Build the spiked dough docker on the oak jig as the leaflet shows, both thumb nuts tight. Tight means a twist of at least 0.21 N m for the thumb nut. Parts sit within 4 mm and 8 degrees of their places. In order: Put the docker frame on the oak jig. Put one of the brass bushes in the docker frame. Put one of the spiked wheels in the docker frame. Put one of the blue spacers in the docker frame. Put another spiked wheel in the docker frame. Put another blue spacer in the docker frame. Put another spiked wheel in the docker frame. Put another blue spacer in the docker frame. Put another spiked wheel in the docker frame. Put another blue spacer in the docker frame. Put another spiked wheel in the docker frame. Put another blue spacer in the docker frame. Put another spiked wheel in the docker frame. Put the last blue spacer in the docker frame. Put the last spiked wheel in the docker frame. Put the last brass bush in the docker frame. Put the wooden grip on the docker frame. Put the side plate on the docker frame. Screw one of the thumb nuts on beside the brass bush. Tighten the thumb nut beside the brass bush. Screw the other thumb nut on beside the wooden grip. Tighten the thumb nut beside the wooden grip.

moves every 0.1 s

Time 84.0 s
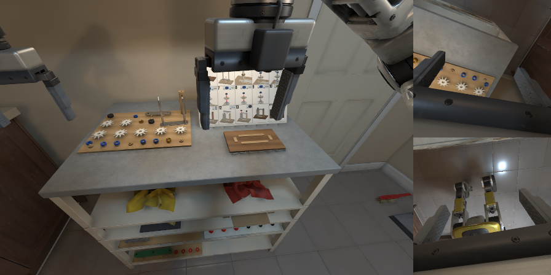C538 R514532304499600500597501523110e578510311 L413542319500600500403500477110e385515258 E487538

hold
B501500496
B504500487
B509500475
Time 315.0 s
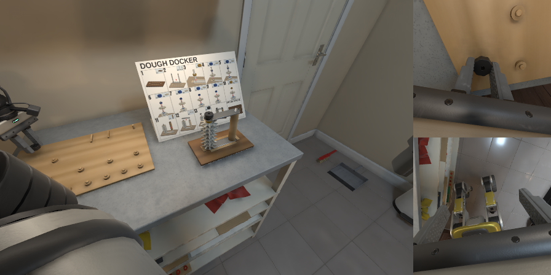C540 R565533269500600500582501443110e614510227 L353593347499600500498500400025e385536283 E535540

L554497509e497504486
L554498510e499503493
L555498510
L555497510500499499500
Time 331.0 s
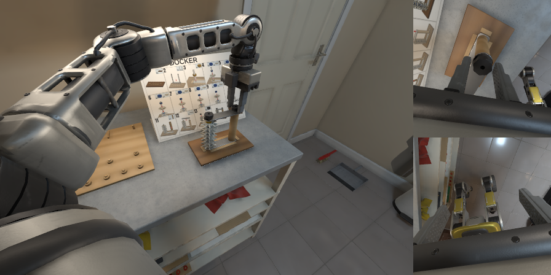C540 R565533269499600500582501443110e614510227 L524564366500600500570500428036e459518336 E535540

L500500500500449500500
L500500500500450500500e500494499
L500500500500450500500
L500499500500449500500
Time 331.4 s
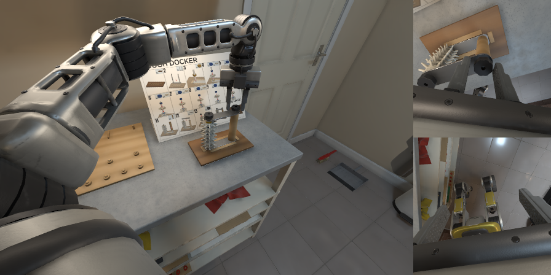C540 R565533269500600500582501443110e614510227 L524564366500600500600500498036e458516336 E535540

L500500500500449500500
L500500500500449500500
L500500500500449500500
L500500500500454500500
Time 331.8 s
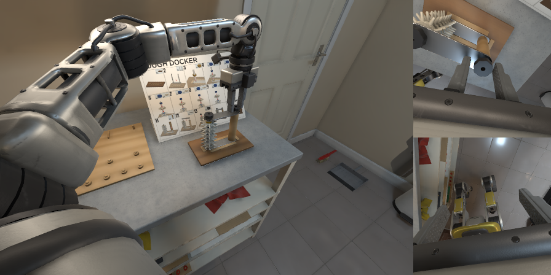C540 R565533269499600500582501443110e614510227 L524564366500600500573500569036e458515336 E535540

L500500500500473500500
L500500500500491500500
hold
hold
L500500500500501500481
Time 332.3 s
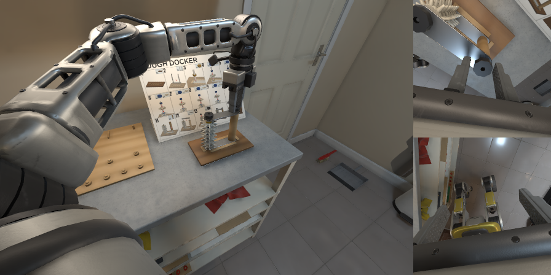C540 R565533269499600500582501443110e614510227 L524564366500600500561500579036e458515336 E535540

hold
hold
hold
L500500499500505500500
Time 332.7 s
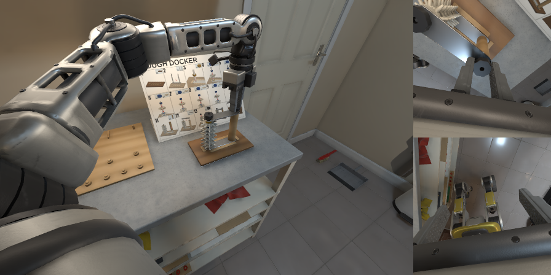C540 R565533269499600500582501443110e614510227 L524564366500600500561500579025e458515336 E535540

L500500499500524500500
L499501499500542501500
L499501500500549500500
L499501500500551500500
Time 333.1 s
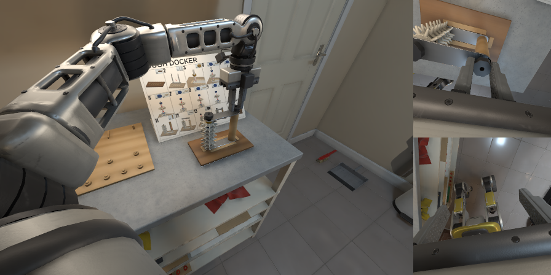C540 R565533269499600500582501443110e614510227 L524564366500600500593500536025e458516336 E535540

L499501500500552500500
L499501499500552501500e501500500
L499501499500551501500
L499501500500551500500
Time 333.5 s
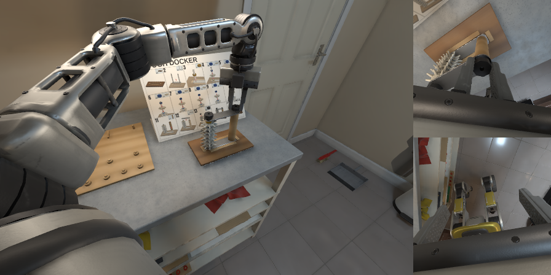C540 R565533269499600500582501443110e614510227 L524564366500600500591500459025e459516336 E535540

L498501500500551500500
L498501500500551500500
L499501500500551501500
L499501500500551501500
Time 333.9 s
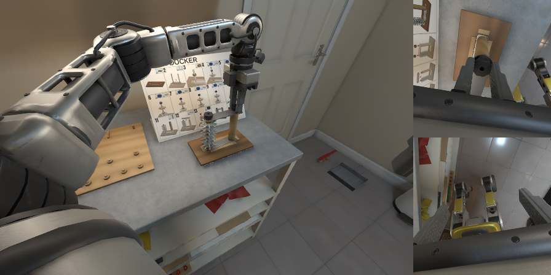C540 R565533269499600500582501443110e614510227 L524564366500600500536500407025e459518336 E535540

L499501500500551500500
L498501500500551500500
L498501500500551500500e499498500
L499501500500551500500
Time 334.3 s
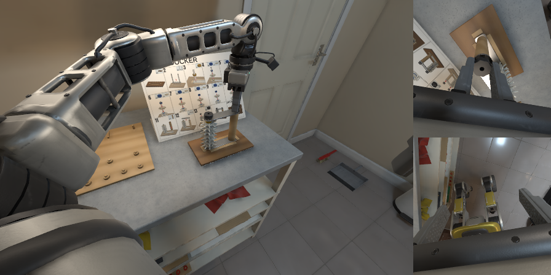C540 R565533269499600500582501443110e614510227 L524564366500600500460500408025e459518336 E535540

L499501500500552500500
L499501500500552500500
L499501500500551500500
L499501500500551500500
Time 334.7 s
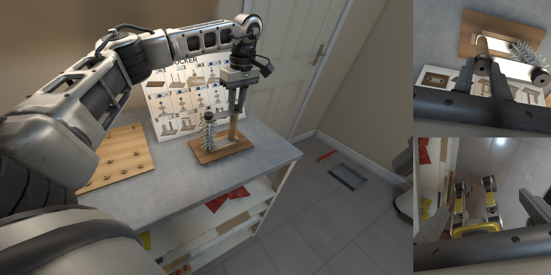C540 R565533269499600500582501443110e614510227 L524564366500600500407500464025e459519336 E535540

L499501500500551500500
L499501500500551500500
L499501500500551500500
L499501500500546500500
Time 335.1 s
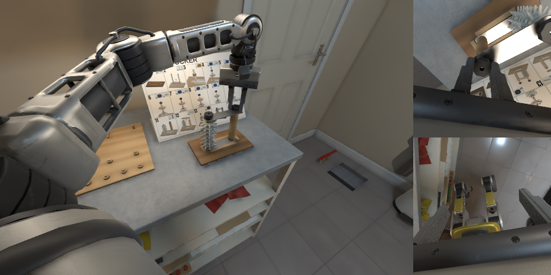C540 R565533269499600500582501443110e614510227 L524564366500600500409500541025e459520337 E535540

L499500500500527500500
hold
hold
L500500500500500500515
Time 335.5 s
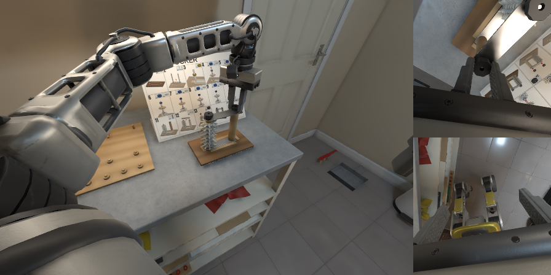C540 R565533269499600500582501443110e614510227 L524564366500600500421500561025e459521337 E535540

L500500500500500500511
hold
L500500500500486500500
L500500500500465500500
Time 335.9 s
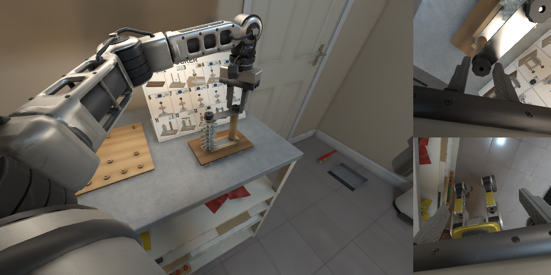C540 R565533269499600500582501443110e614510227 L524564366500600500416500554036e459521337 E535540

L500500500500453500500e499495499
L500500500500450500500
L500500500500449500500
L500500500500449500500
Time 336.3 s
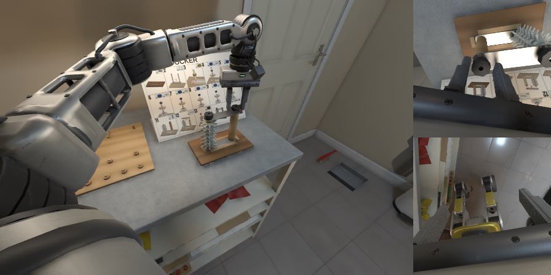C540 R565533269500600500582501443110e614510227 L524564366500600500402500482036e459519336 E535540

L500500500500449500500
L500500500500449499500
L500500500500449499500
L500500500500449500500
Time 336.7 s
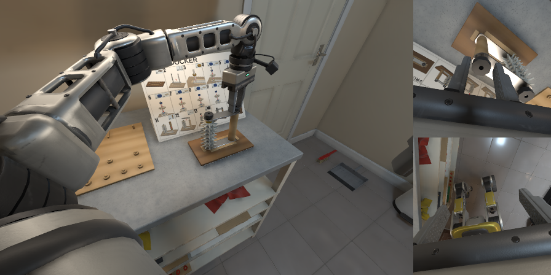C540 R565533269500600500582501443110e614510227 L524564366500600500443500418036e458519336 E535540

L500500500500449500500
L500500500500449500500e499495499
L500500500500449500500
L501500500500449500500
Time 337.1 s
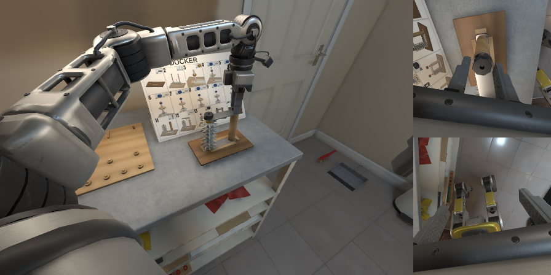C540 R565533269500600500582501443110e614510227 L524564366500600500518500402036e459518336 E535540

L500500500500449500500
L500500500500449500500
L500500500500449500500
L500500500500449500500
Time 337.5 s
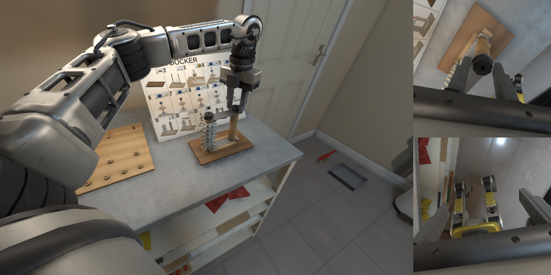C540 R565533269500600500582501443110e614510227 L524564366500600500576500435036e459517336 E535540

L500500500500449500500
L500500500500449500500
L500500500500449500500e500495499
L500500500500449500500
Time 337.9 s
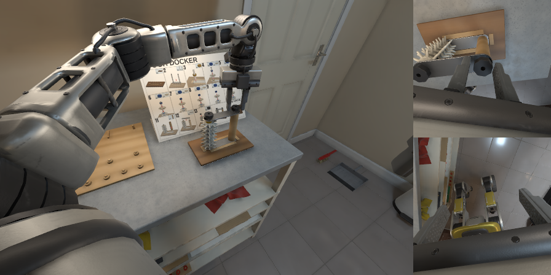C540 R565533269499600500582501443110e614510227 L524565366500600500598500518036e459516336 E535540

L500499500500449500500
L500500499500450500500
L500500500500463500500
L500500500500484500500
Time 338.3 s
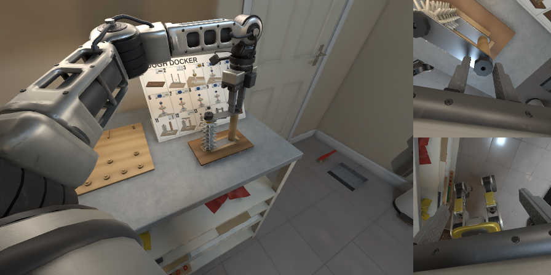C540 R565533269499600500582501443110e614510227 L524564366500600500564500577036e458515336 E535540

hold
L500500500500500500500
L500500500500500500481
hold
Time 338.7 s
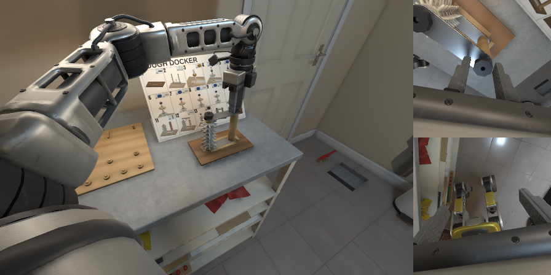C540 R565533269499600500582501443110e614510227 L524564366500600500561500579026e458515336 E535540

hold
hold
hold
L499501500500514500500
L499501500500535500490
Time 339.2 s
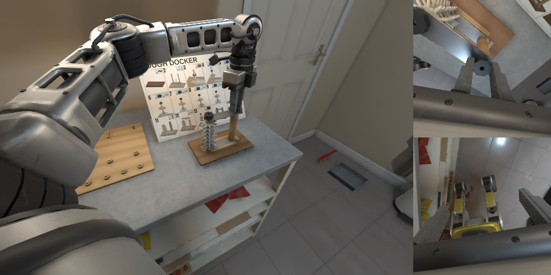C540 R565533269499600500582501443110e614510227 L524564366500600500568500573025e459515336 E535540

L499501500500547500500
L499501500500551500500
L499501500500552500500
L499501499500552500500e499499500
